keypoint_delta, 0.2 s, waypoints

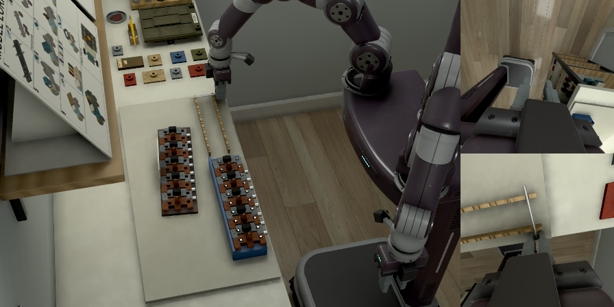R -35 1297 1503, -1 100 0, -21 0 98, 11. L 348 1187 750, 0 100 1, -98 0 -20, 30. Base. Camera 1331, 0 72 69, 100 0 0

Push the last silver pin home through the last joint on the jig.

R526486494498499509503499488 L501500499499501500499501500 B499501500
